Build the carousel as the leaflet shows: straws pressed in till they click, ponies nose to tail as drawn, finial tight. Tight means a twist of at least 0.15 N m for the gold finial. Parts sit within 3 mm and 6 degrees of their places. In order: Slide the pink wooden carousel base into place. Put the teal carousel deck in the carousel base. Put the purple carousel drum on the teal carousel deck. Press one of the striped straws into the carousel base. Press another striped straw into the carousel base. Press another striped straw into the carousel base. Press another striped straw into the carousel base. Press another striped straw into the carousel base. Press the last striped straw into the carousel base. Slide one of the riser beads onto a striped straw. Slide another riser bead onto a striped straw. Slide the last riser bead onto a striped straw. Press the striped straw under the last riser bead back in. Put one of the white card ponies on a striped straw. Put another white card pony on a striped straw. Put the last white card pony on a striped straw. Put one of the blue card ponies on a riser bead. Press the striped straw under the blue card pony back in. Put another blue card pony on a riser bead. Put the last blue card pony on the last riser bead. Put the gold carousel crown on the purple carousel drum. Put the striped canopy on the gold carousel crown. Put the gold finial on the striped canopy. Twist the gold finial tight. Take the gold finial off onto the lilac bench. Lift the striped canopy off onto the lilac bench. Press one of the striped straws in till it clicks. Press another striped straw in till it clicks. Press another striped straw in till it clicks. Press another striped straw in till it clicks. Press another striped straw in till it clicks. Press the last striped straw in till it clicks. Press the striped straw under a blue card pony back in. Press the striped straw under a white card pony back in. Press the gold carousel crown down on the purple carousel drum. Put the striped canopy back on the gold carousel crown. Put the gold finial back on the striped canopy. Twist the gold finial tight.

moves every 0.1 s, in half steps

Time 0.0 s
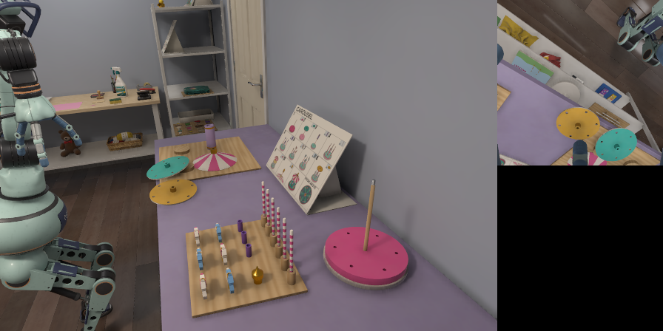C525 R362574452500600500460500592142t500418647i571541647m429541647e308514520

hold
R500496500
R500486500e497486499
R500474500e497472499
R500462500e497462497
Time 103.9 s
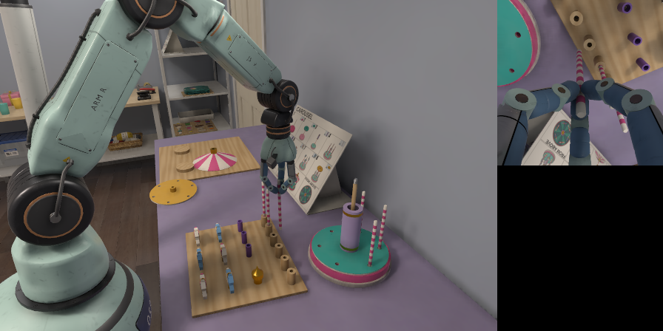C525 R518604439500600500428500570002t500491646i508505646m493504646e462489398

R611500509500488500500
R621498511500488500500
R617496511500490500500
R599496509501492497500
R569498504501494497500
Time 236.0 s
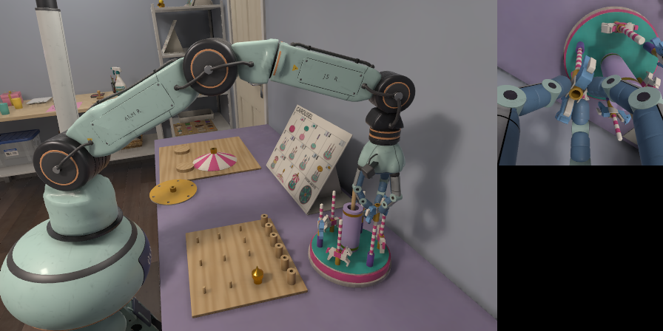C525 R569599407501600497460503592017t500482647i514508647m487508647e483520412

R500530500
R500532500
R500534500
R500536500
R500536500
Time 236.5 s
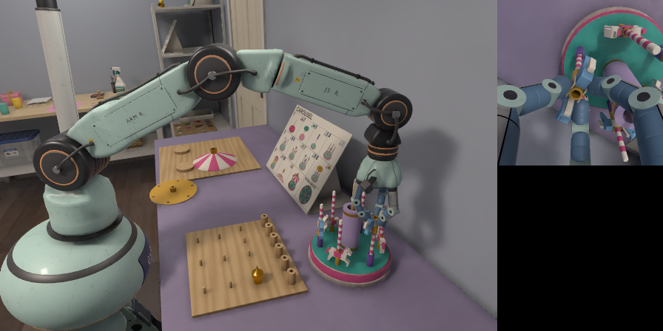C525 R569607407501600497460503592017t500482647i514508647m487508647e485523412

R500542500
R500548500
R498550501
R500542500
R500532500
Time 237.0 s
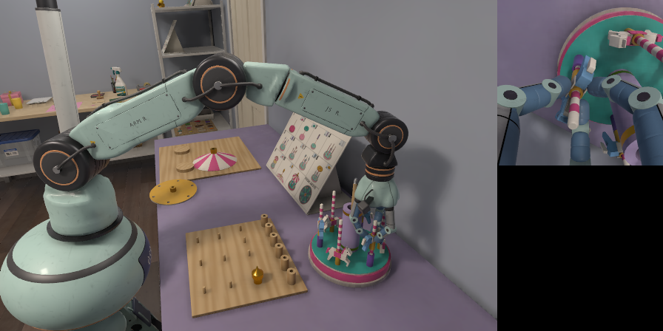C525 R569620407501600497460503592017t500482647i514508647m487508647e487527412

R500522500
R500510500
hold
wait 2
Rt500501500i500499500m500499500
Rt500499500i501501500m499501500
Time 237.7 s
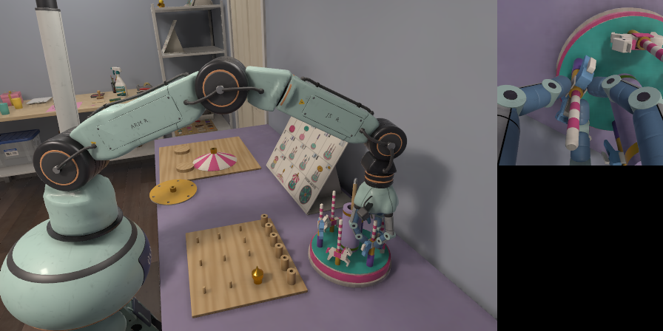C525 R569623407501600497460503592017t500482647i514508647m487508647e487529412

Rt500497500i503502500m497502500
Rt500495500i505503500m495503500
Rt500492500i508504500m491505500
Rt500495500m493504500
hold
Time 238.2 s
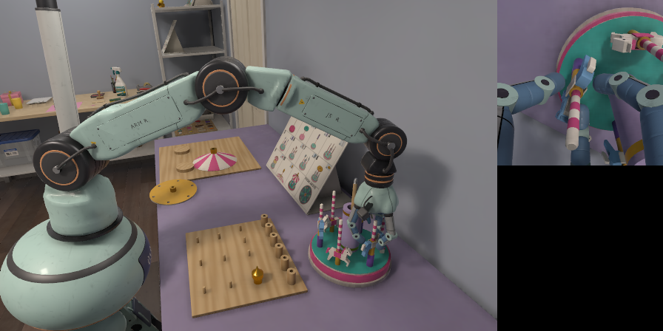C525 R569623407501600497460503592033t500474647i520512647m480512647e487529412

hold
Rm499500500
R500498500
R500486500
R500468500
R500442500
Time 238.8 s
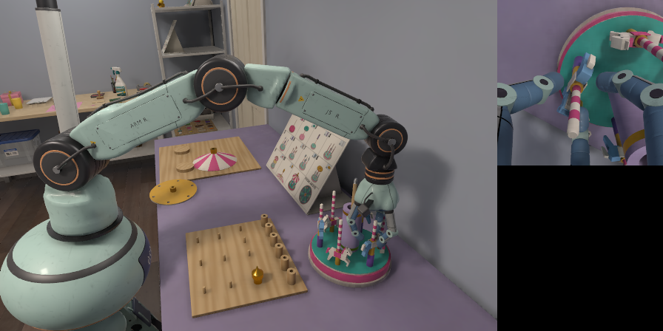C525 R569619407501600497460503592036t500474647i522513647m478513647e487527412

R498422501
R495414498
R486420497
R455430497501498502500
R418446499501496502500
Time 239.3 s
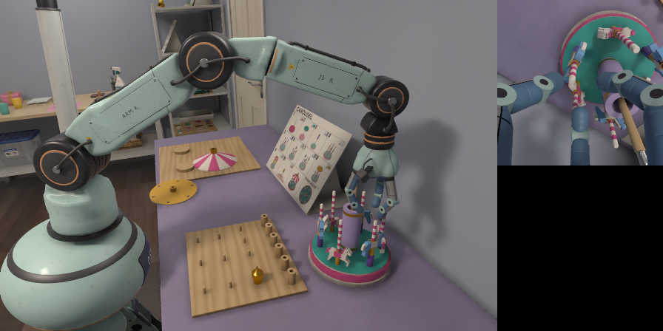C525 R564599406501600497460503591036t500474647i522513647m478513647e480514412

R389468513501494502500
R376490529501492502500
R379510547501492502500
R382522561502492504500
R389528571502492504500
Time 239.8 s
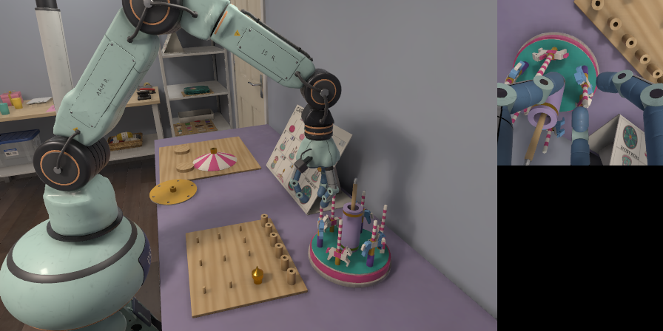C525 R533597416501600498454502589036t500474647i522513647m478513647e458490417

R394532578503492503500
R400536582503492503500
R405536586503492501500
R408538592501492502500
R411538595502492504500
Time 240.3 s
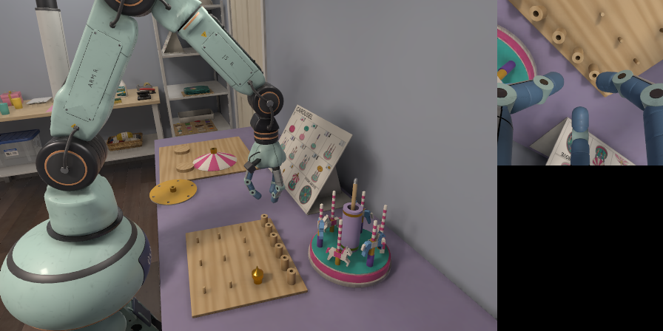C525 R506606438500600499447501585036t500474647i522513647m478513647e446483425

R413538598503492503500
R416536597504492500500
R417536599503490501500
R420534600503490501500
R420534602503492503500
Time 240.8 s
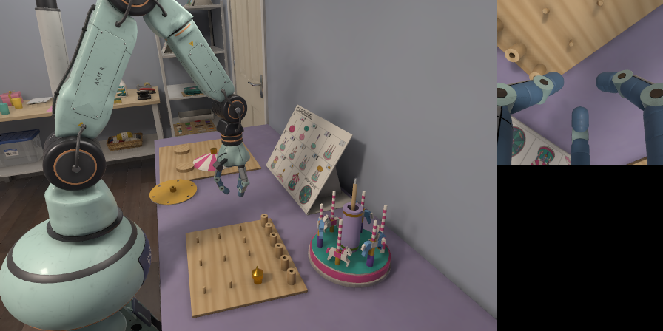C525 R483616465499600500440499580036t500474647i522513647m478513647e441483436

R419534602505492502500
R419532602504490500500
R417530603503490501500
R414528602503492501500
R413526600504492500500
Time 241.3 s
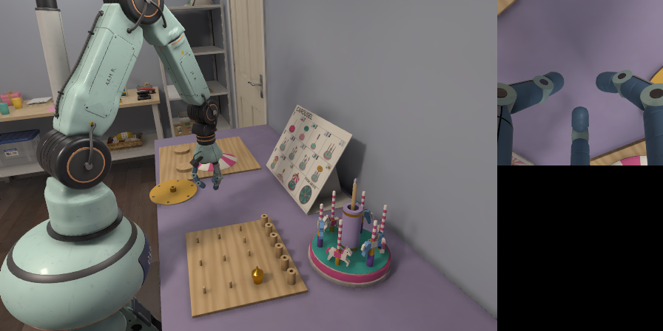C525 R460625492499600502434498575036t500474647i522513647m478513647e437487453

R409522600505492502500
R406520597503492503500
R399518591503492501500
R398516583503492501500
R401518570503494501500
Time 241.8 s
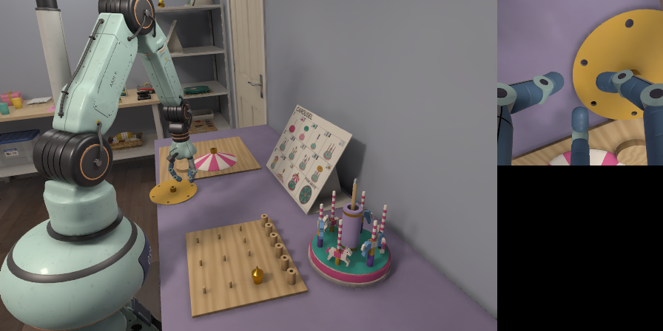C525 R434630516499600504429496570036t500474647i522513647m478513647e426493469

R414522559503496501500
R439520540503496501500
R465516525
R484510513
hold
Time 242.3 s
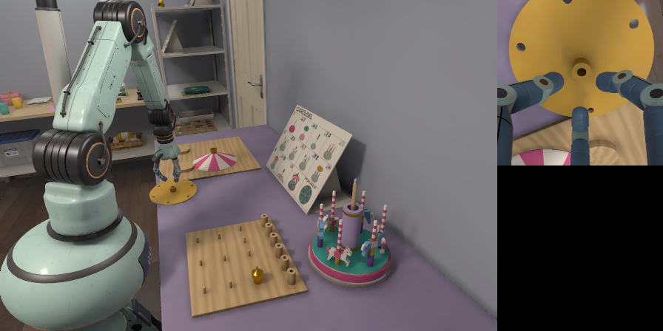C525 R419634526498600505427496568036t500474647i522513647m478513647e419497478

hold
hold
R500510500
R497522499
R497538499502498499500
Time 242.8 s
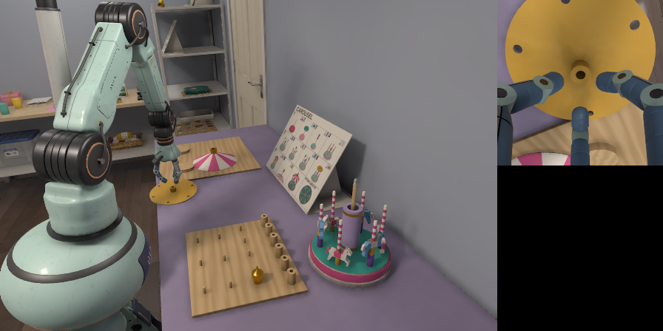C525 R419637526498600505427495568036t500474647i522513647m478513647e419499479

R497548499
R498542501
R500530500
R500514500
R500504500
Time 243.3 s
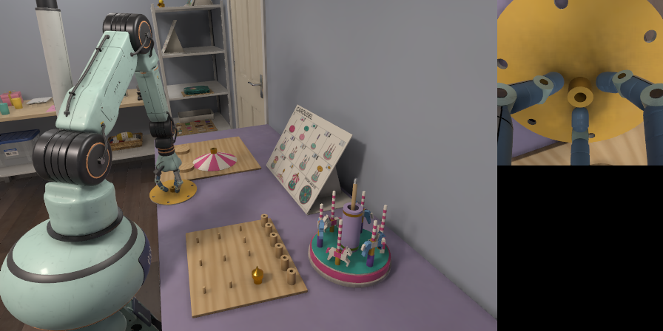C525 R418646525498600506426495567036t500474647i522513647m478513647e420505484

hold
hold
Rt500506500i495497500m504497500
hold
Rt500506500i495497500m505497500
Rt500506500i495497500m505497500
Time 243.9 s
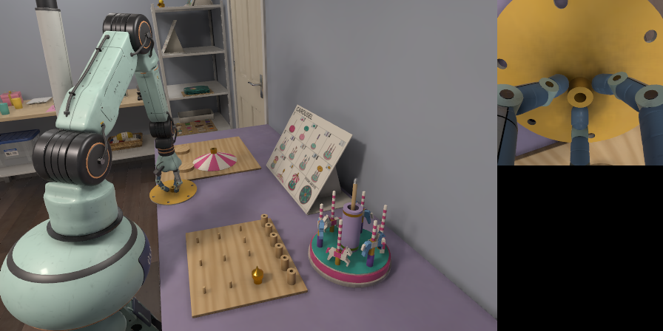C525 R418646525498600506426495567026t500480647i518510647m481511647e420505484

Rt500506500i495497500m505498500
Rt500506500i495497500m505497500
Rt500500499i499500499m503499500
Rt500505497i494496496m505497497
R500498500t500506497i492495496m507496496
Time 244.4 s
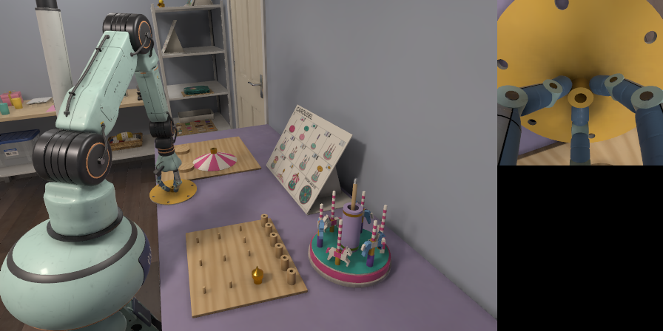C525 R418646525498600506426495567019t500483647i516509647m485509647e420505484

R500486500t500505498i494496497m504497497
R502474499
R509468494
R519470484
R543468467498498501500
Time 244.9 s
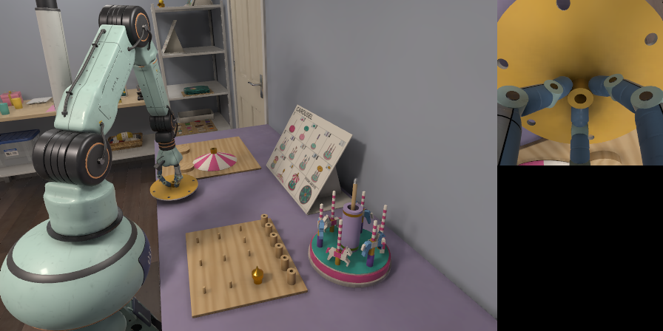C525 R421639523498600506426495567019t500483647i515509647m484509647e420500480

R567466451498494501500t500505498i494496497m506497497
R586462437498494501500t500506498
R596458428498494501500
R602454426498492501500
R604450427497490499500i493496497
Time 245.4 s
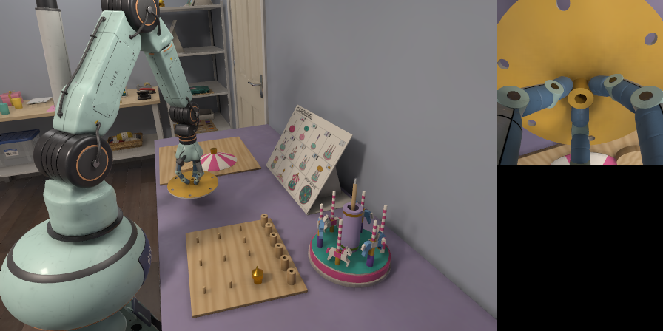C525 R446628505497600505422495562019t500484647i515509647m485509646e431491464

R604448427497490499500
R601448431497492499500
R602448432497492499500
R604446432497490499500
R602446432497490499500
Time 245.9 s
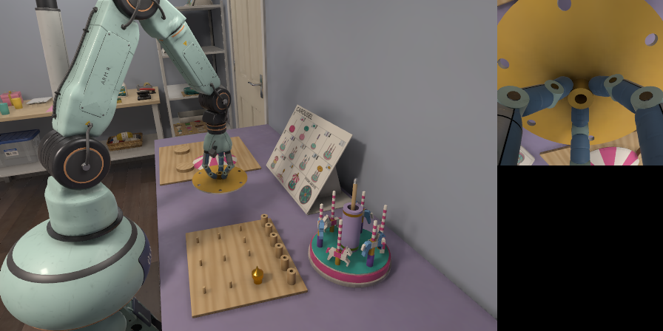C525 R473613486496600504417495555019t500484647i515509647m484509646e438484446

R602444432497490499500
R602444432497490497500
R603444434497490497500
R603442434497490499500
R602442432497488499500
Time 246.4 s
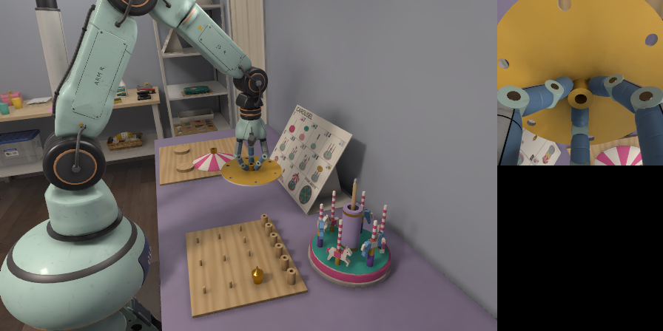C525 R500598468497600502412496547019t500484647i515509647m484509646e442483435

R603444430497488497500
R603446430498490496500
R603450430499490498500
R602452428499490498500
R604456427497492497500
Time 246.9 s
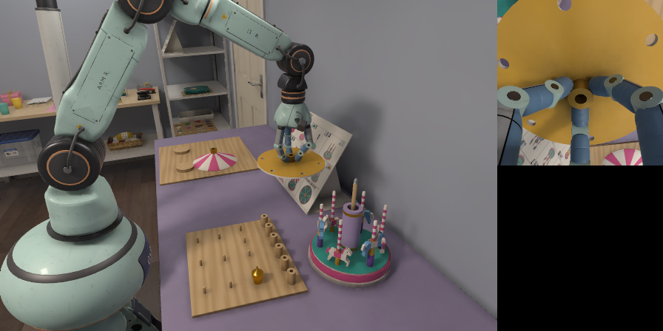C525 R528584449498600501407498538019t500484647i515509647m484509646e451487428

R604462425498492496500
R602472422499492498500
R603482419499492498500
R595496425499492498500
R581508434498494496500
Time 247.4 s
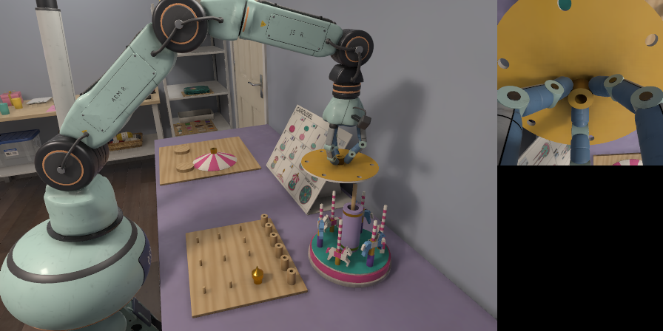C525 R555579428499600501405498531019t500484647i515509647m484509646e469500422

R557512455498496496500
R533510476
R515504490
hold
hold
hold
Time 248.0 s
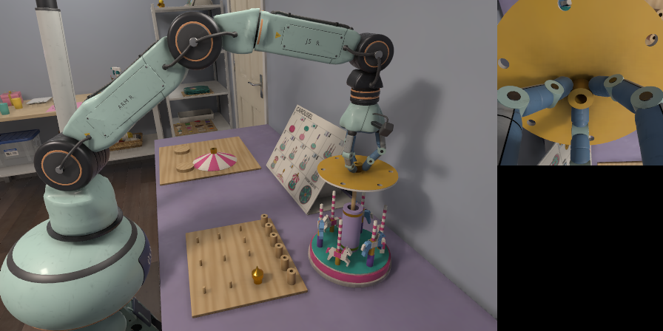C525 R561581423500600500405500530019t500484647i515509647m484509646e475508419

R500504500499498498500
R499508498498496496500
R499510498
R499514498
R500518500499500498500
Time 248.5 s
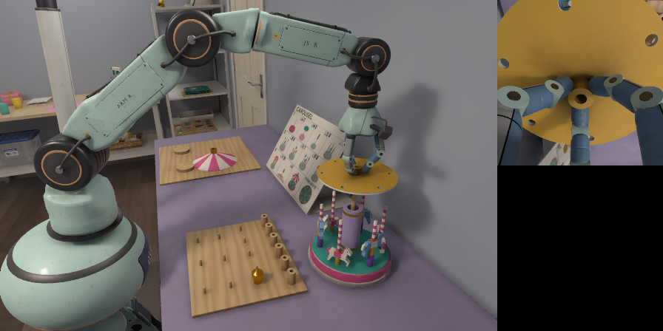C525 R561584423502600499404502528019t500484647i515509647m484509646e475507419

R500522500
R500526500
R500532500
R500538500
R500546500
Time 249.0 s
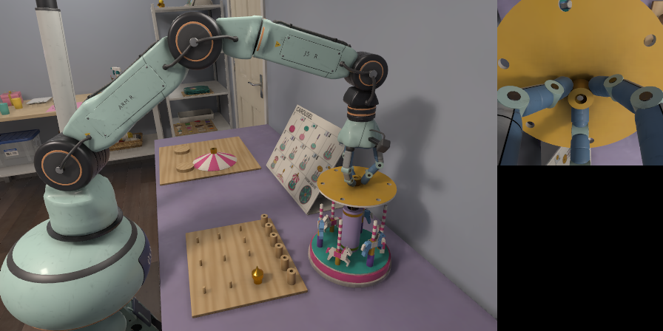C525 R561591423502600499404502528019t500484647i515509647m484509646e476508419

R500548500
R500546500
R500536500
R500524500
R499512498
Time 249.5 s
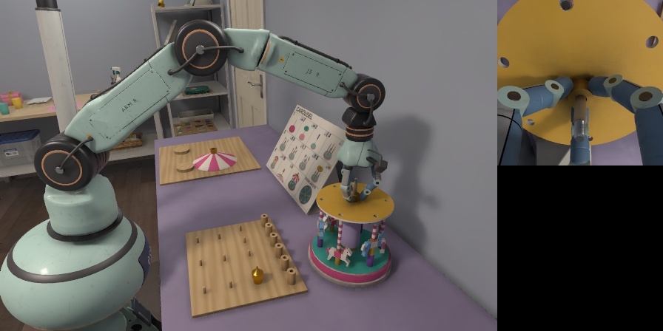C525 R562602423502600499404502528019t500484647i515509647m484509646e478512419

hold
hold
hold
R500502500500498500500t500504498i496497498m506498498
R497506499502494499500i497498498m505498498
R497508499t500503499i497498499m504499499
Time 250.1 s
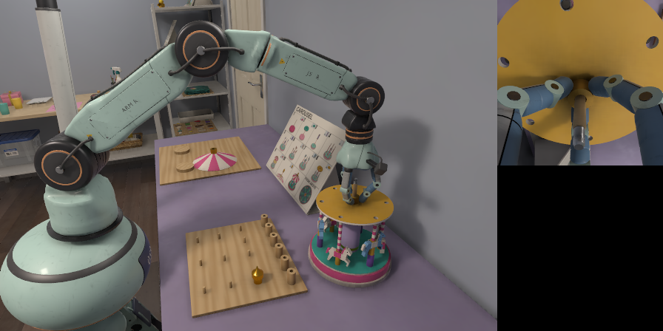C525 R561603423503600500404503526019t500484647i515509647m484509647e478512419

R499506498i498498499
R500508500t500502499m504499499
R500508500
R500508500
R500506500i498499499
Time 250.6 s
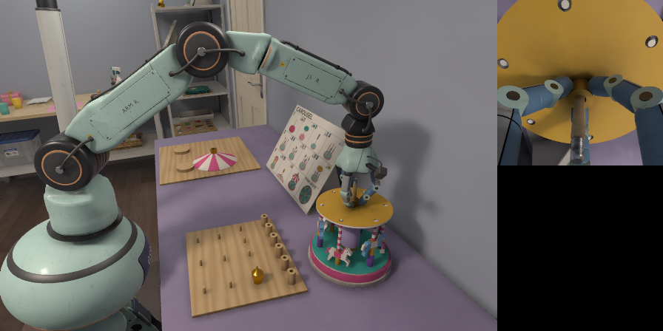C525 R561605423503600500403503526020t500483647i515509647m483510647e479512419

R500504500
R500502500m503499499
R499502498500498500500
hold
hold
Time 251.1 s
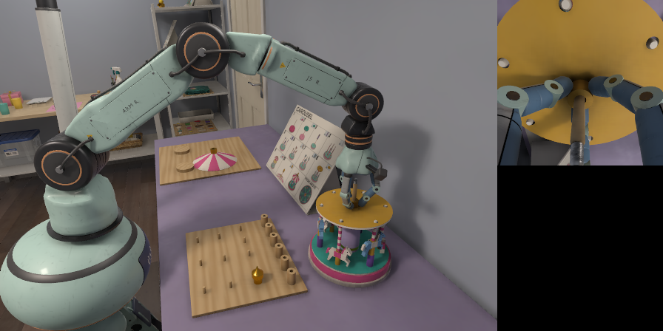C525 R561606423503600500403503525020t500483647i515509647m483509647e479513419

Rt500501500i499499500m503499499
Rm501500500
Rt500499500i501501500m499501500
Rt500497500i503502500m497502500
Rt500495500i505503500m496503500
Rt500489500i509505500m491505500
Ri507503500m494503500
Rt500494499m497502499
